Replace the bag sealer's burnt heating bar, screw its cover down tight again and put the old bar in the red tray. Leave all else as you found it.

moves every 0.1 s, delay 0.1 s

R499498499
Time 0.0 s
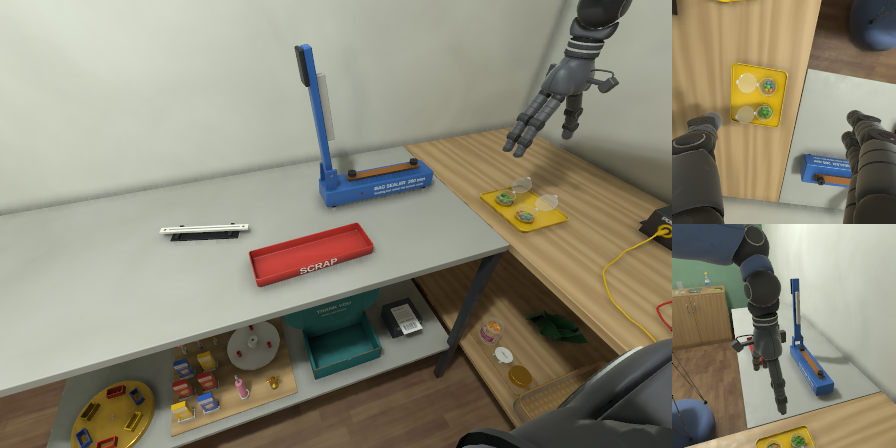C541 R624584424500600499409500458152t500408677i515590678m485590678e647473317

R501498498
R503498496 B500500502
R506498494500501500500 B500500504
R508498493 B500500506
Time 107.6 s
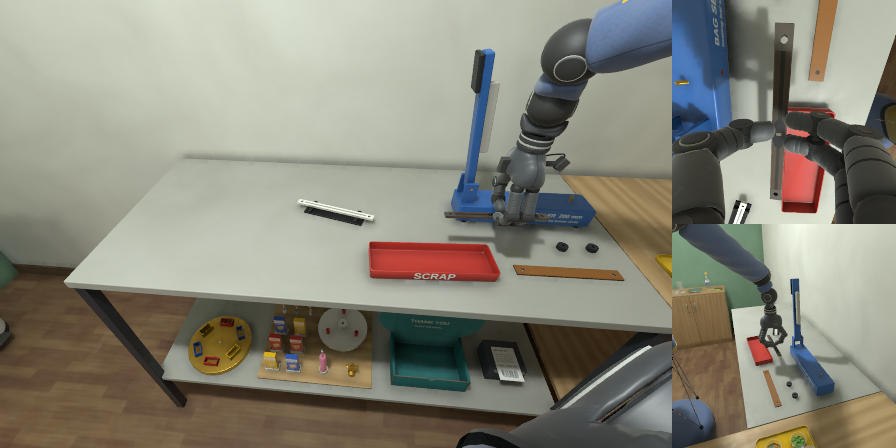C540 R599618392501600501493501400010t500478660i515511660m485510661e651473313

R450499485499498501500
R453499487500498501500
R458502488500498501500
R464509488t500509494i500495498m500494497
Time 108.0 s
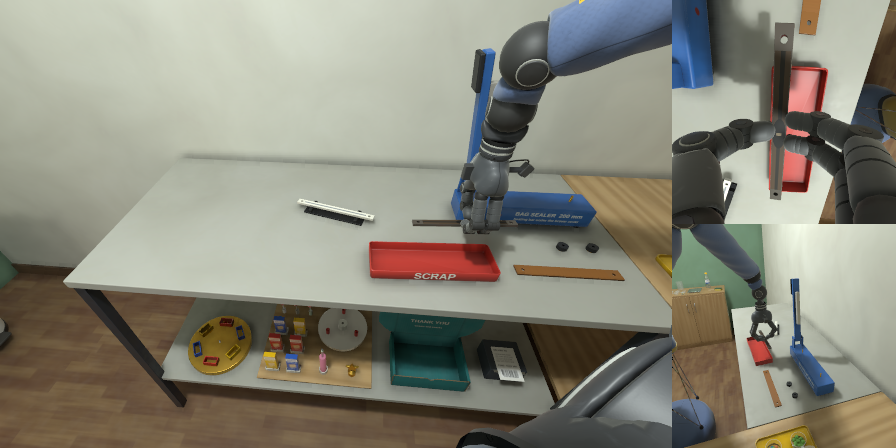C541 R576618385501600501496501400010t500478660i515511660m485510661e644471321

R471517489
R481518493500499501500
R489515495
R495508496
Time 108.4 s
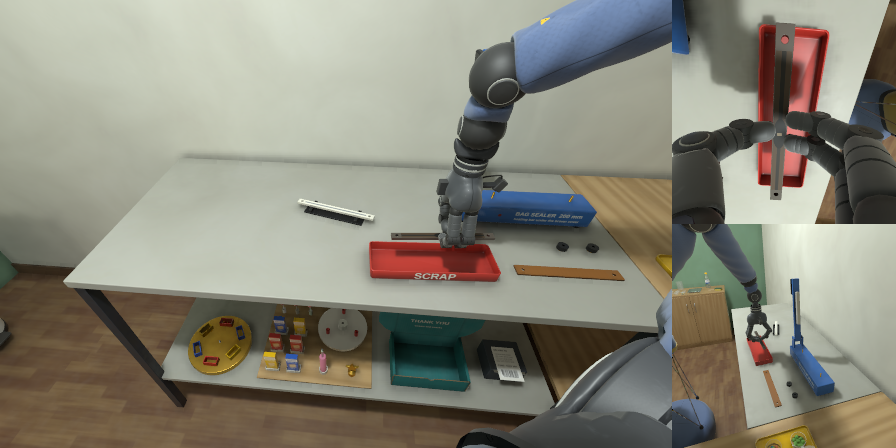C541 R565625382501600500497500400010t500479660i515511661m485511661e638473330

hold
hold
hold
hold
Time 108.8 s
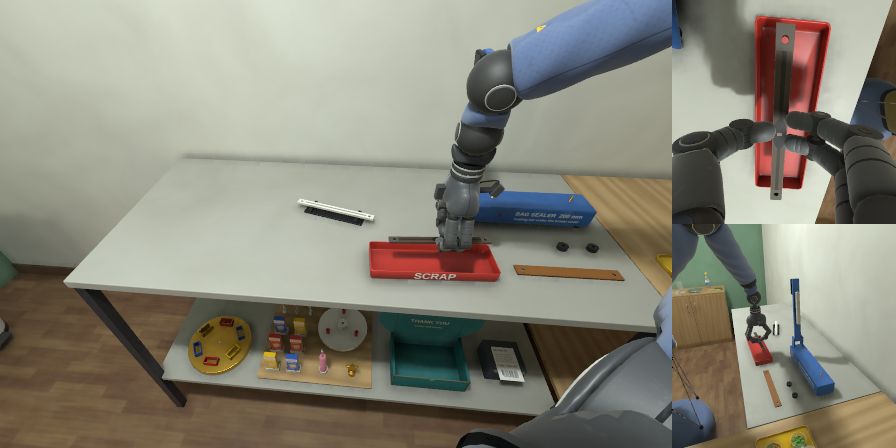C540 R565626381500600500497500400010t500479660i515511661m485511662e638475332

hold
R500499500
hold
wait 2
R497506497500501496500
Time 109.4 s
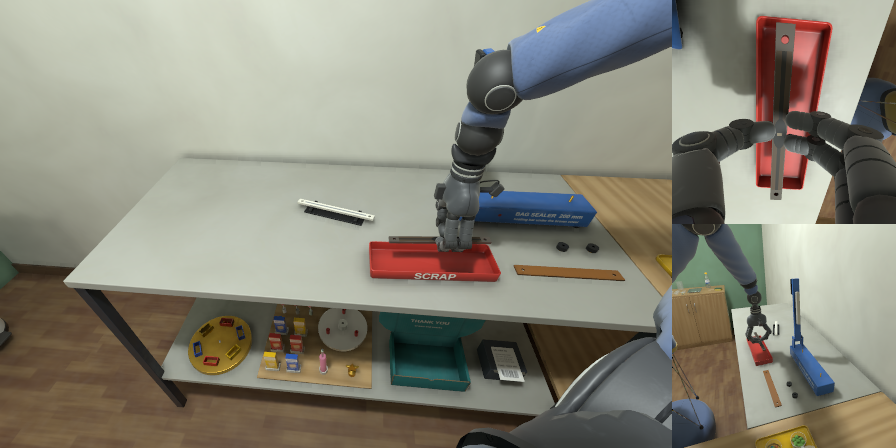C541 R565627381500600500497500400010t500479660i515511661m485511662e638475332

R496513496500501492500
R495519497500500492500
R496520497500500494500
R498518497
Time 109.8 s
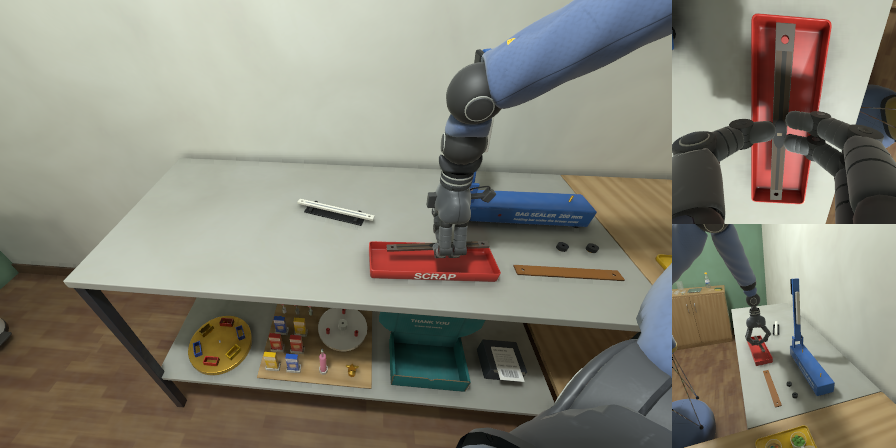C541 R564632381508600500497500400010t500479660i515511661m485511662e628473341

R500513498500500499500
R500509498
R499507499t500506497i500496498m500495497
Rt500502499i500499499m500498499
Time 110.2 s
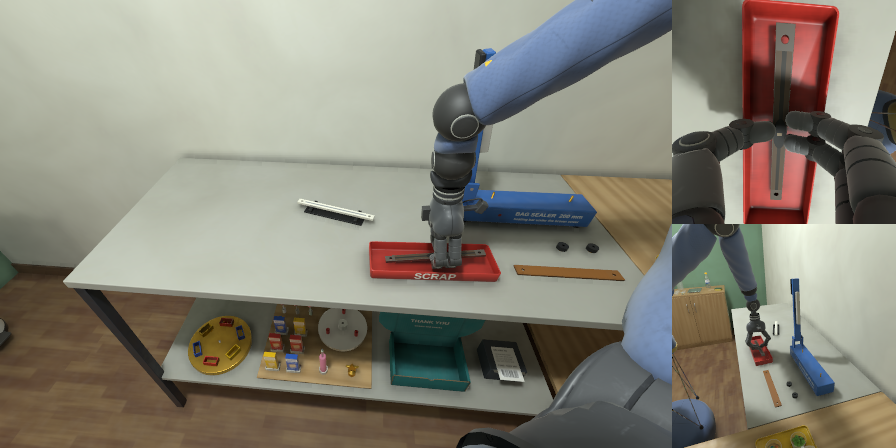C541 R564639380511599499497500400010t500479660i515511661m485511662e623476347

Rt500499500i500501500m500501500
Rt500498500i500503500m500502500
Rt500496500i500504500m500504500
Rt500494500i500510500m500511500
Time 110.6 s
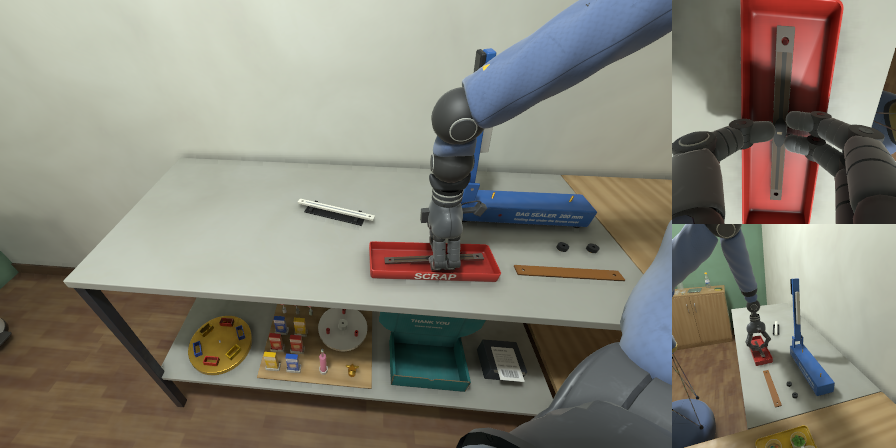C541 R564640380511599499497500400011t500478660i515512661m485512661e623477348

Rt500498499i500508499m500509499
Rt500502499
R500492499m500503499
R500483499t500503500m500500499
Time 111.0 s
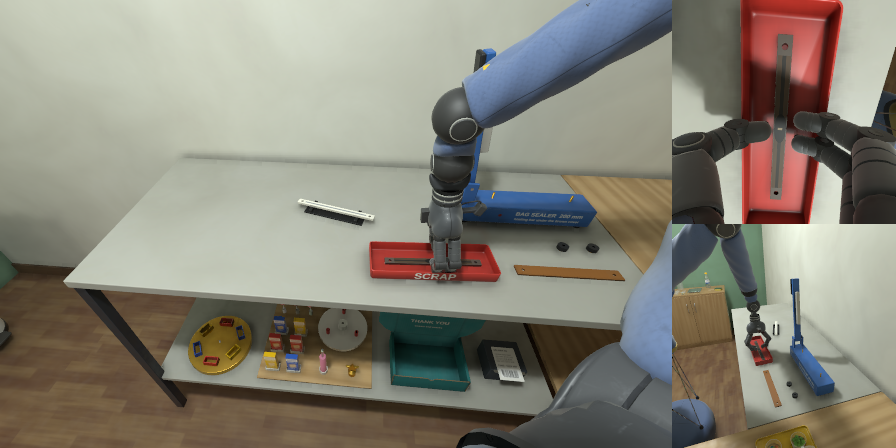C541 R564640380511599499497500400023t500475659i515520660m485521661e623477348

R500474498501500503500t500495500i500507500m500506500e515491479
R499469499501500507500
R496472502500501508500
R490481507500502506500i500502500
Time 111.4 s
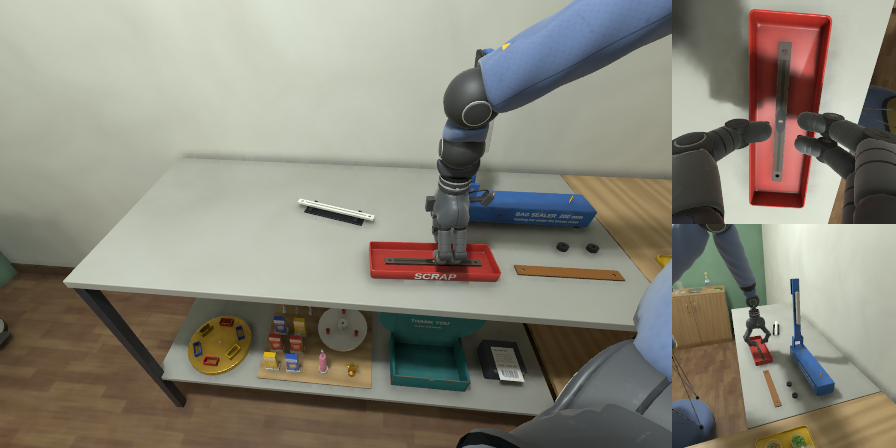C541 R564631380506600500496501400030t500473659i515526660m485525660e631473339

R481490515500503503500
R472495522500504501500
R465498526500505500500
R461498530500505501500
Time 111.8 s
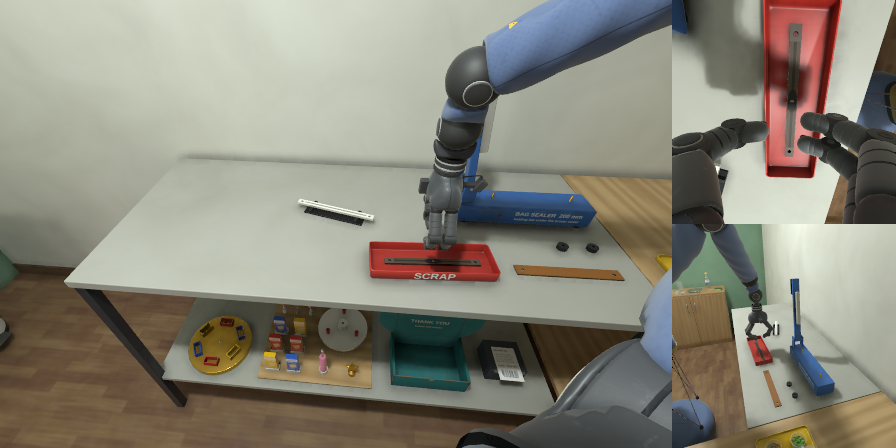C540 R556626387501600500492500400034t500471659i515528660m485527661e628472340

R459498532500506501500e471511532
R458498532501506501500e473518533
R458499532501506500500e477523533
R458498532501506501500e475522531
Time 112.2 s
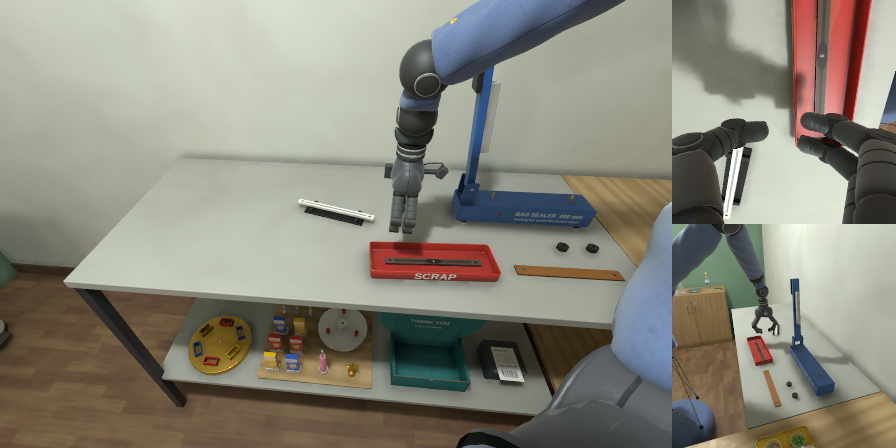C541 R539626401501600499484500401034t500471659i515528660m485527661e614474353

R458498532501506501500e475523530
R458498532501506501500e472522529
R460499531501506501500e465516525
R462498530501506500500e462508520
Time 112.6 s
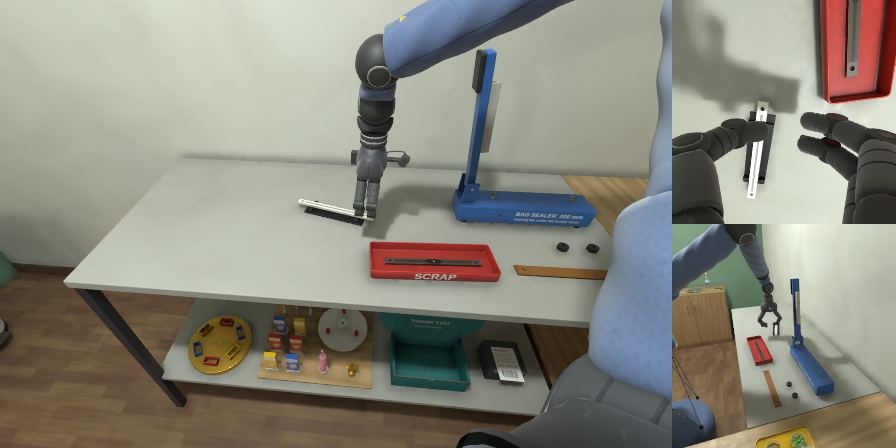C541 R521626415501600500475500403034t500471659i515528660m485527661e602483366

R466499525501505500500
R474501519501503501500e477512515
R483506512501502501500e493522515
R492512506e500524513
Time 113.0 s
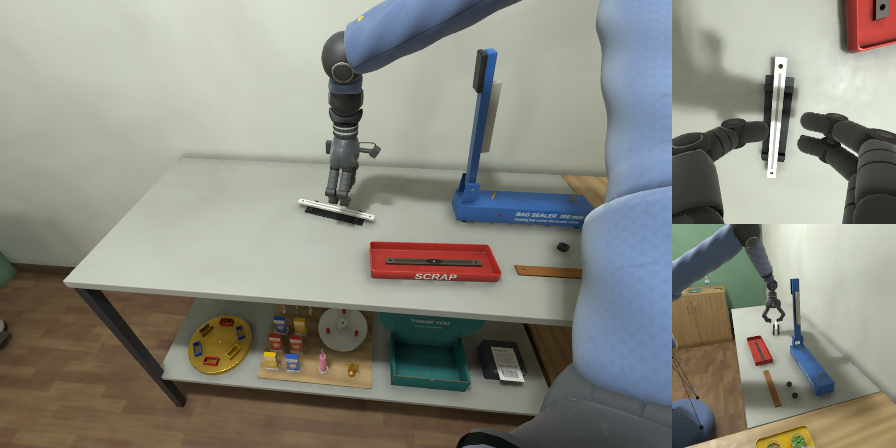C541 R507626426501600500468500405034t500471659i515528660m485527661e587486373

R498511502
hold
R499499498
R499498498
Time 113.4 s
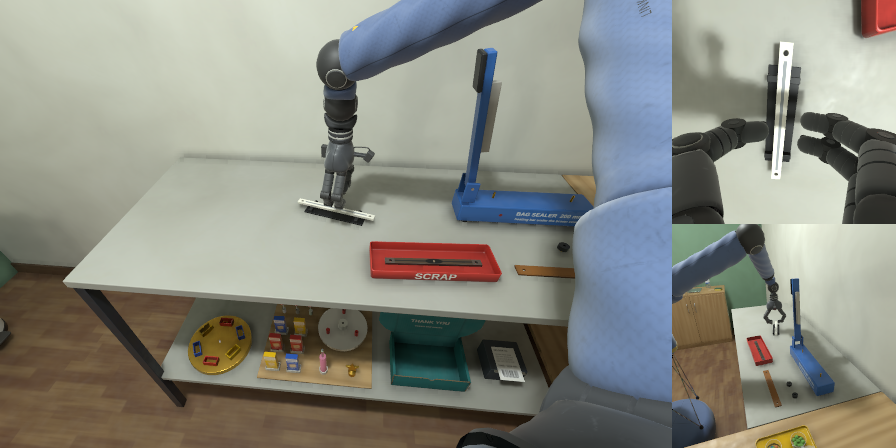C541 R505630428500600500467500406034t500471659i515528660m485527661e587491376

hold
R499503499500501500500
R498511500
R497518500500501500500
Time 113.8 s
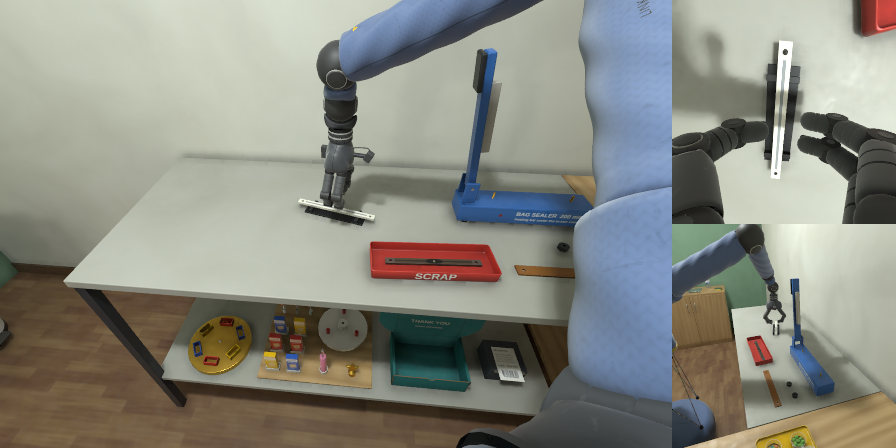C541 R505631429500600500466500406034t500471659i515528660m485527661e587492376

R498521500500501500500
R499519499500501500500
R499513499t500502500i500499500m500499500
R500507498t500507500i500495500m500494500
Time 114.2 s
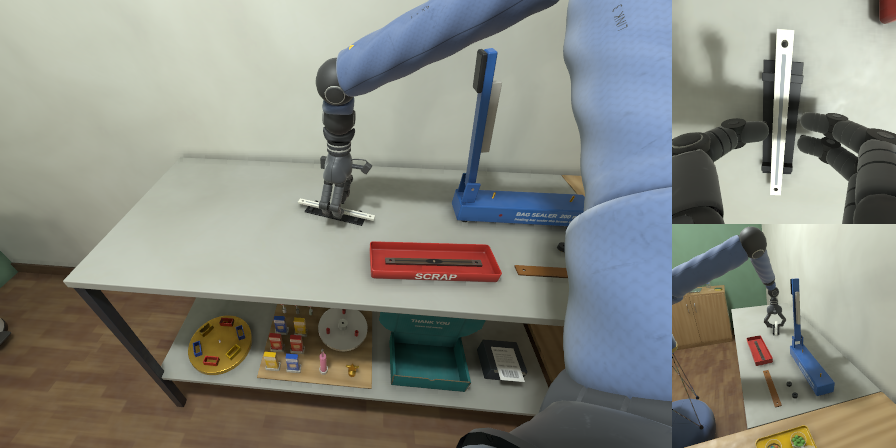C541 R504640429500600500465500406034t500471659i515528660m485527661e584496379

R500502499t500506500
R499500499i500495500m500494500
Rt500502500i500495500m500494500
R500499499t500497500i500495500m500494500
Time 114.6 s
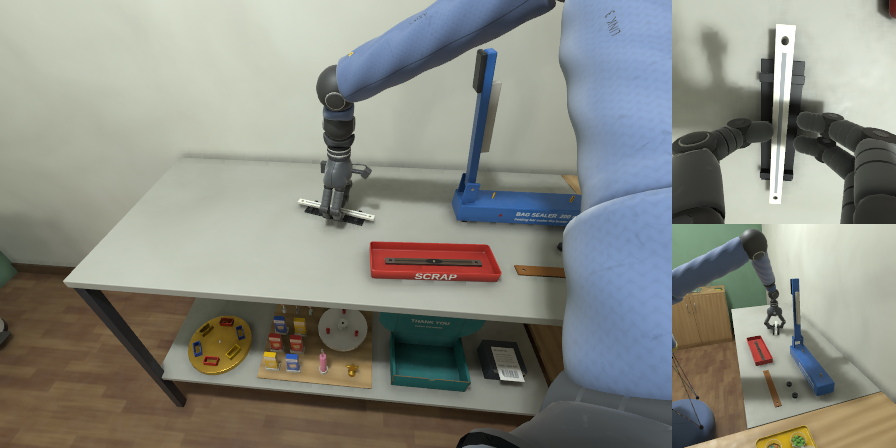C541 R504642429500600500465500406023t500477659i515523660m485522661e584497380

R500500499i500495500m500494500
Ri500495500m500494500
Ri500495500m500494500
Ri500495500m500494500
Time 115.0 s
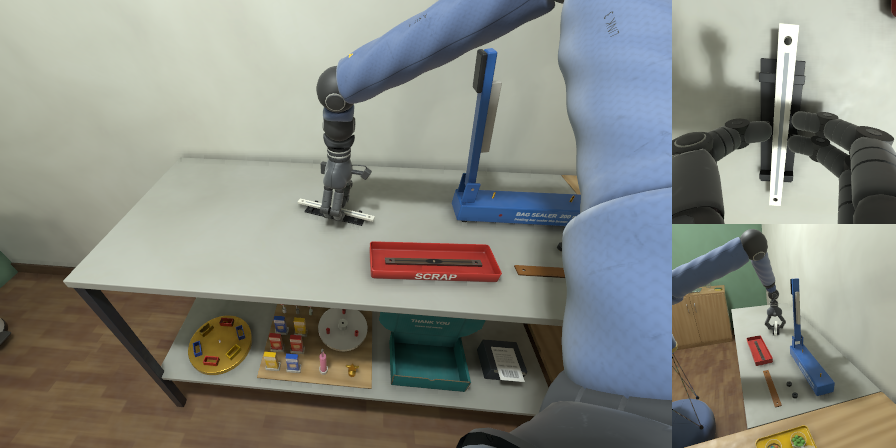C541 R504643429500600500465500406019t500474659i515517660m485515661e584498380

Ri500495500m500494499
Ri500495500m500495499
Ri500495500m500500499
Rt500504499i500500499m500499499
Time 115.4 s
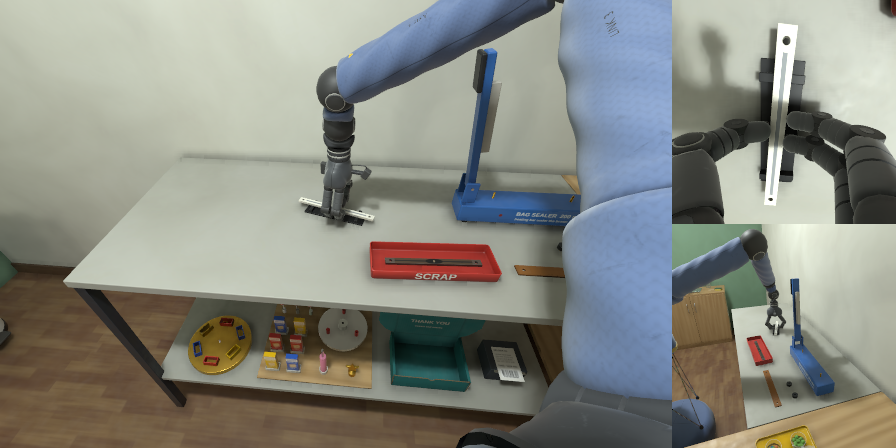C541 R504643429500600500465500406014t500473659i515512660m485509661e584498380

Rt500507498i500499498m500498498
Rt500509497i500497498m500495498
Ri500496498
Rt500504499i500497499m500496499
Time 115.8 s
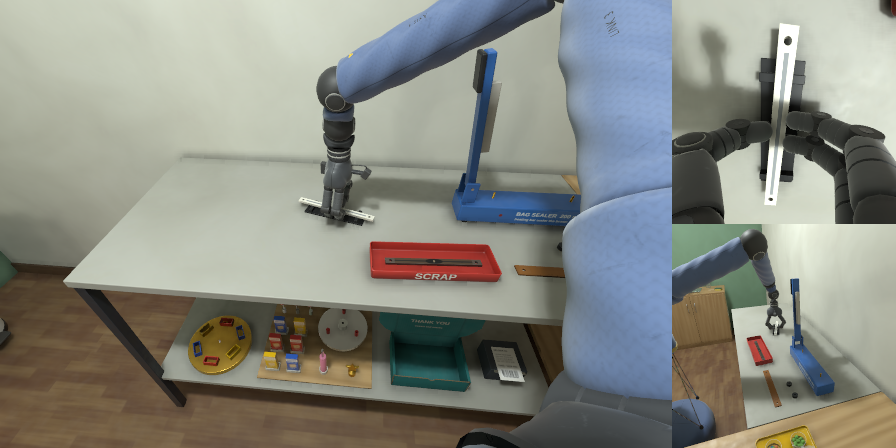C541 R504643429500600500465500406012t500476659i515511660m485510660e584498380

Rm500496498
R500494499
R500487499
R499478498
R499468498t500506498i500497499m500494498e507489493
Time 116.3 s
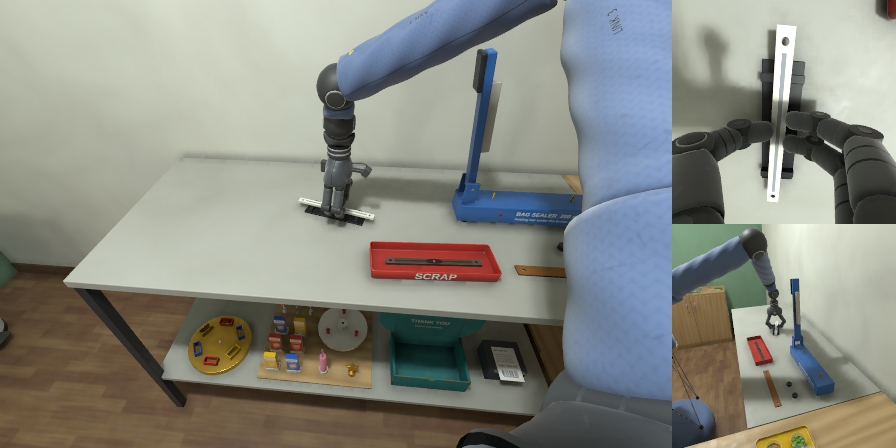C541 R504641429500600500465500406010t500477659i515510660m485509660e584496379

R501461498
R503459497t500507497i500496499m500493497
R510464492500498500500
R519471487500497500500t500508496i500495498m500492496
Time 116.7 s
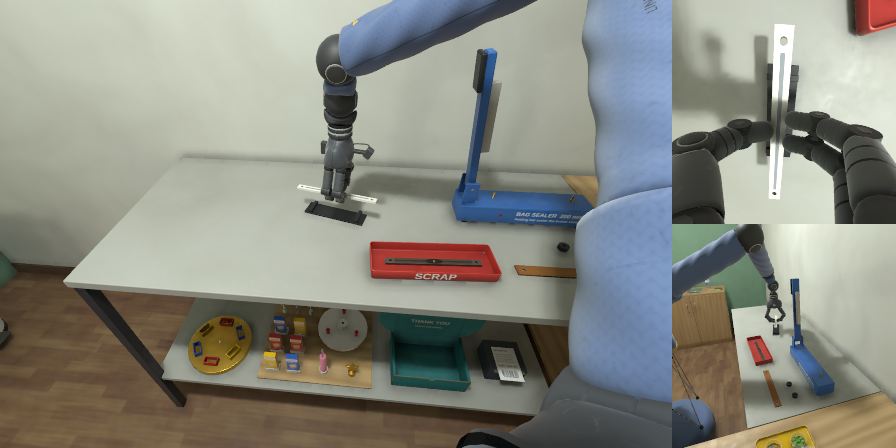C541 R505626428500600500465500406010t500477660i515510660m485509661e588489375

R529481482500496500500
R534490478500494499500e536500486
R539496475500493499500e540504485
R543499473499493499500
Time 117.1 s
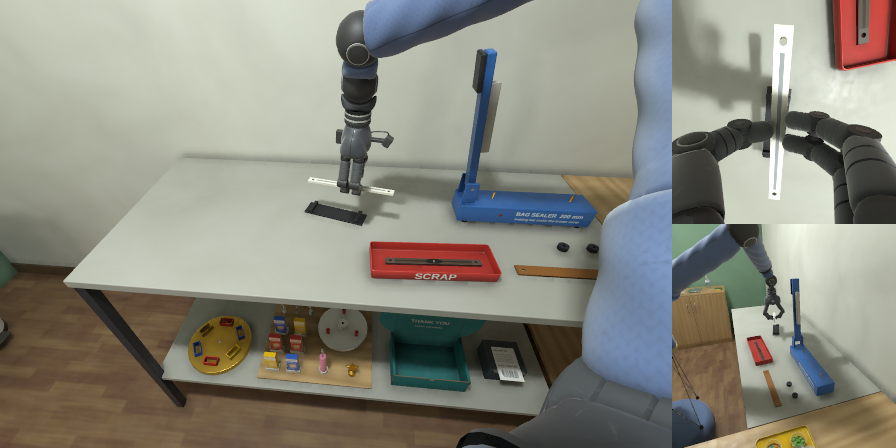C541 R516618422500600501471501404010t500477660i515509660m485509661e601485367

R544499472499493500500
R545499472500493500500
R546498473500493499500
R547498475499494499500
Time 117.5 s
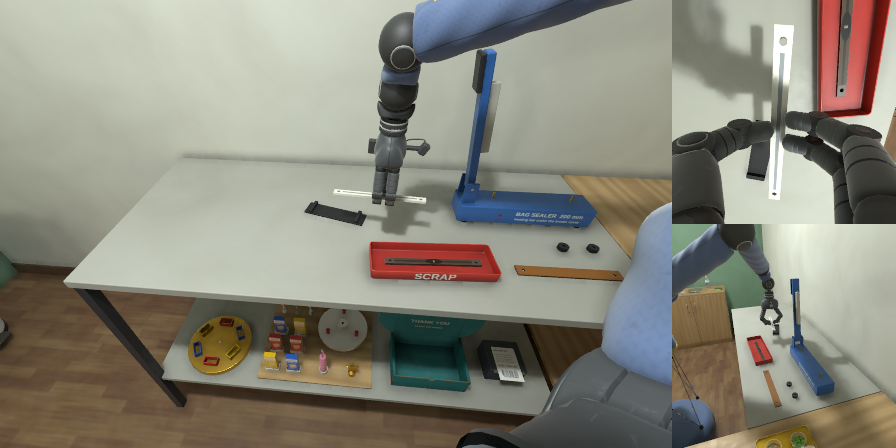C541 R535618410499600501481501402010t500477660i515509660m485509661e621487357

R548498480499495499500e546519474
R550499483500496499500t500509495i500496498m500491495e547524472
R551499486500497499500e545526471
R552498490e543529471
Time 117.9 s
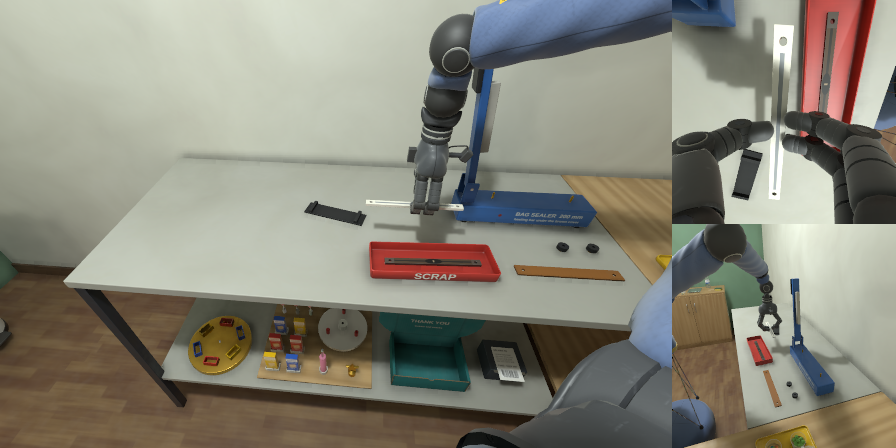C541 R556618402499600501489500401010t500477660i515509660m485509661e642494344

R550498493e538531473
R547498495e534533475
R542498496e529532478
R535498496e522529483
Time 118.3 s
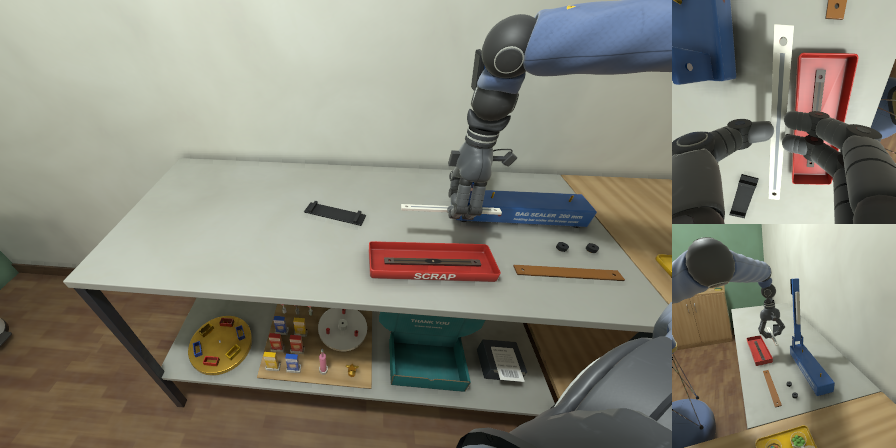C541 R576618398498600500491500400010t500477660i515509660m485509661e660508331

R528498496e515525488
R524498497e511514488
R525498498e509504486
R527498499e507494484
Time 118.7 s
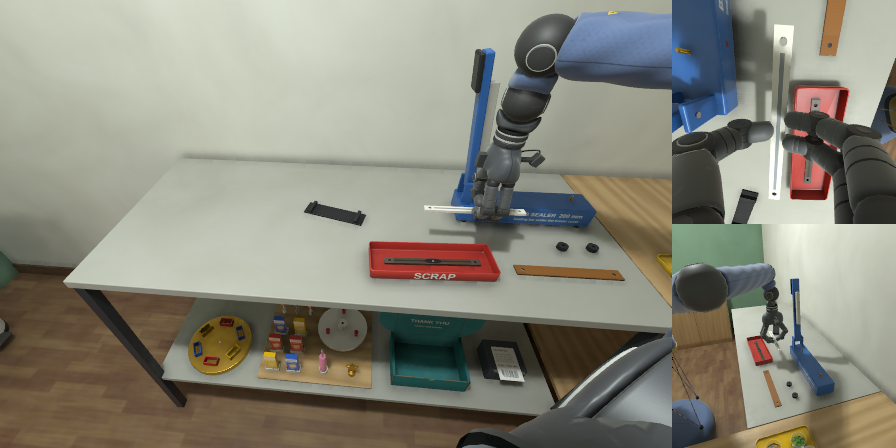C541 R589618397499600500491500400010t500477660i515509660m485509661e668519324

R528498499e505485482
R529498499e502475480
R532499502e497465481
R538500507e489453484
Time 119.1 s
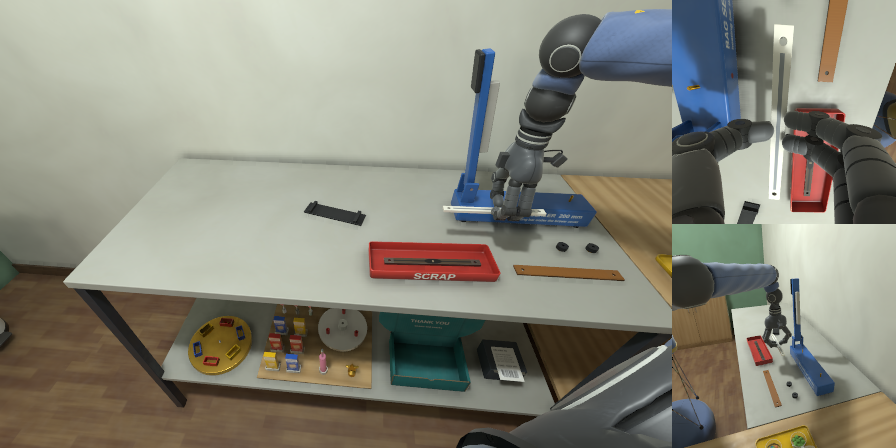C541 R601618397499600500491500400010t500477660i515509660m485509661e671513316

R542500513e482447489
R541500517e485465496
R538501521e493490503
R535503525
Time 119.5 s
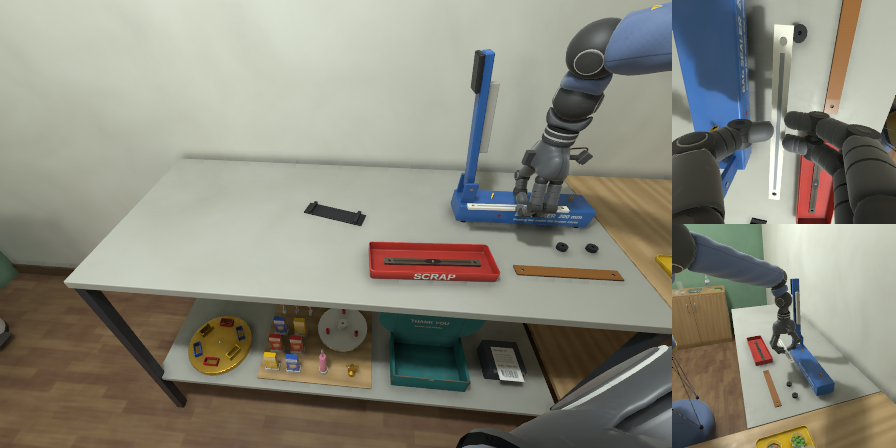C540 R619619402500600499491499400010t500477660i515509660m485509661e665494311

R532504527
R531504527
R527502524i500497499m500491494
R520501518
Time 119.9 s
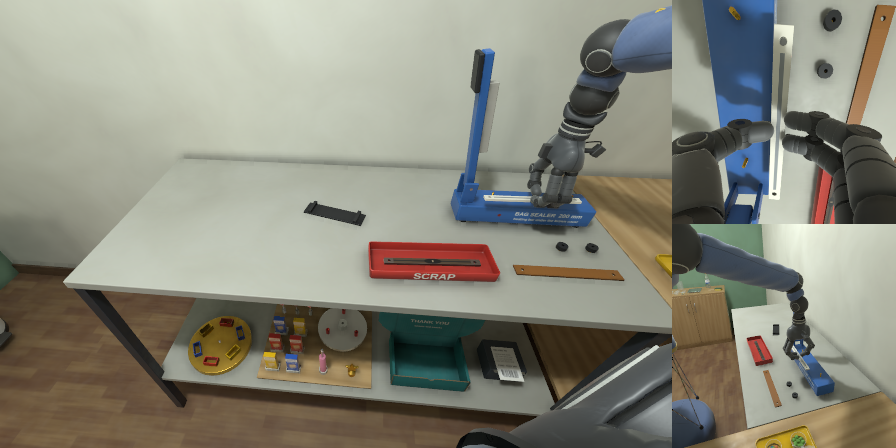C541 R633622414499600499491499400010t500477660i515509660m485509661e663495315

R513500511
R506499504
hold
hold
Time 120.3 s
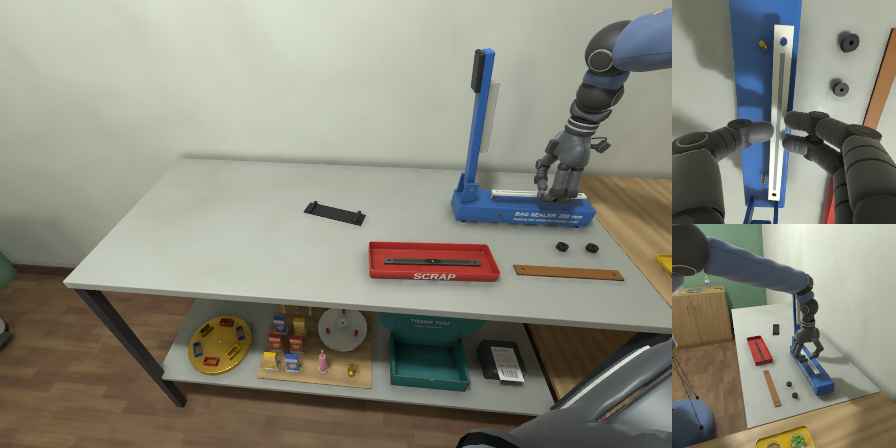C541 R640622420499600500491500400010t500477660i515509661m485509661e662497318

hold
R499498499
hold
R499497499
hold
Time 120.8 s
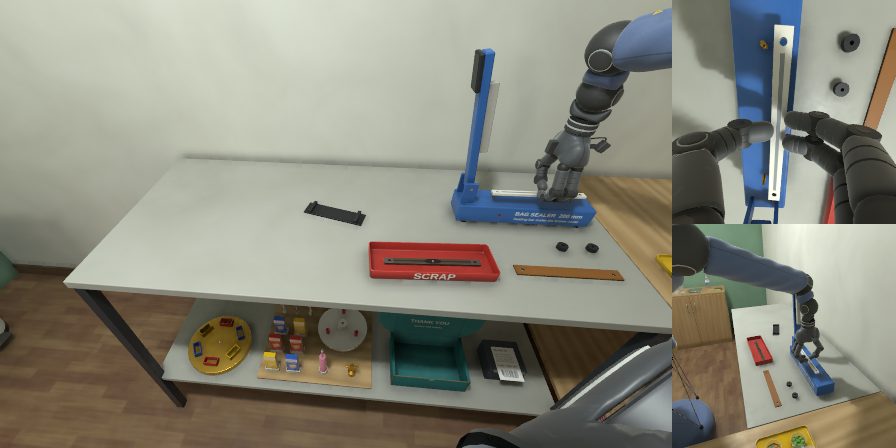C541 R640622420500600500491500400010t500477660i515509661m485509661e662497318

hold
hold
R500499506
R501500513
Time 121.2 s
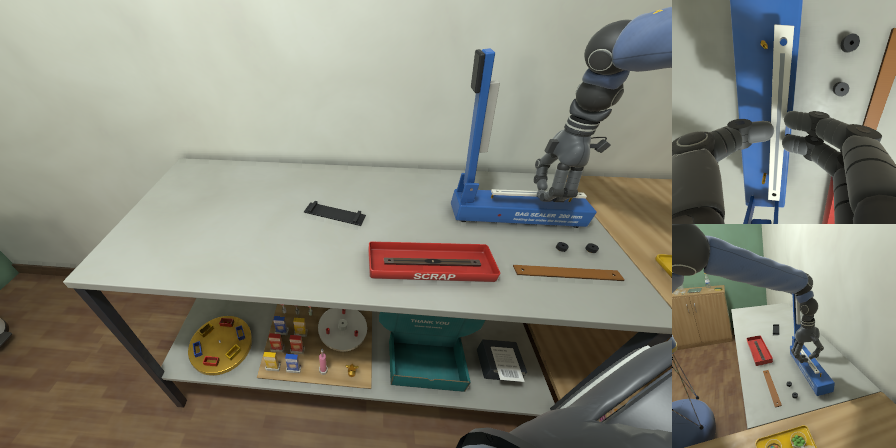C541 R640622420500600500491500400010t500477660i515509661m485509661e662496318

R501504512
R501505507500499500500
R501503502
hold
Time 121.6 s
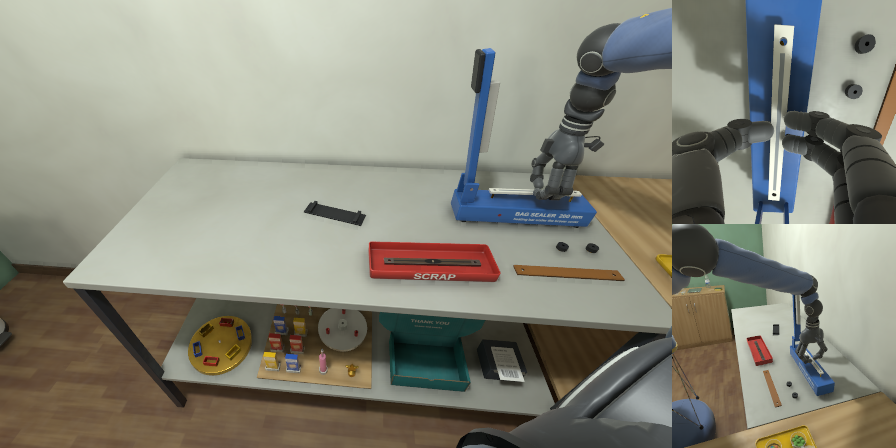C541 R641624425500600500492500400010t500477660i515509661m485509661e660498323

hold
hold
R499498499
R499499499
R499501499
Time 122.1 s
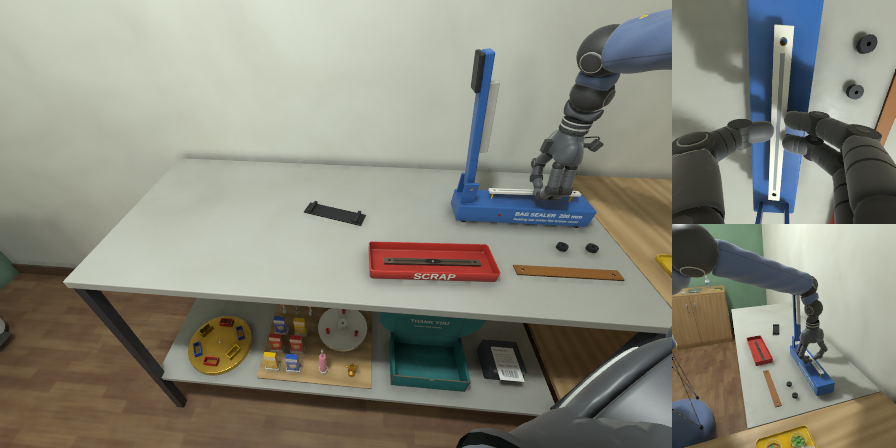C541 R640625425500600500492500400010t500477660i515509661m485509661e660498323

R499502499
R500503499
R500503499
R499503498
